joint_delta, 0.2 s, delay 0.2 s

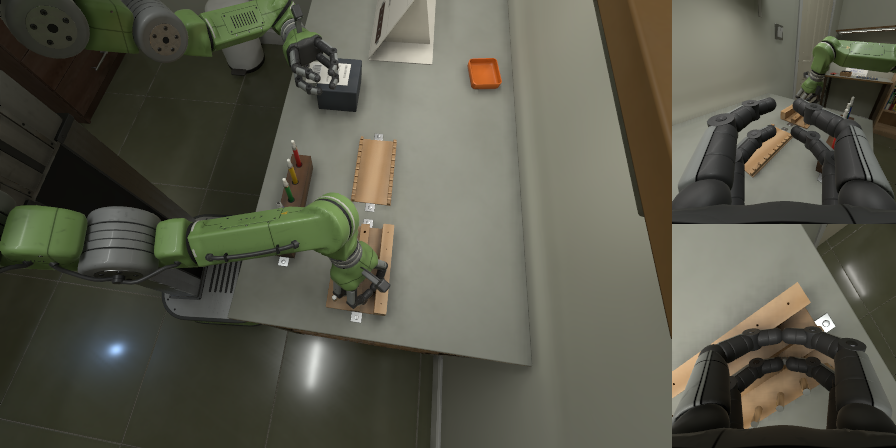R joints -10 2 36 57 136 97 -70, 586 -171 34, 27 -21 -94, -62 -78 0, 0, tips 18 -8 130, 18 5 130, -18 9 131, -18 -9 131. L joints 45 -15 57 33 135 -132 34, 477 251 190, 49 -87 0, -87 -49 0, 18, tips 18 17 147, 18 -17 147, -18 -17 147, -18 17 146. Torso joints 778. Base. Camera 561 -295 716, -7 37 -93, 100 6 -5

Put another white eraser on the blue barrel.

R498484539519476554468500t500501499i500498499m500495498r500505498 L500499501500501499501499t500500500i500500500m500500500r500500500 B500500500
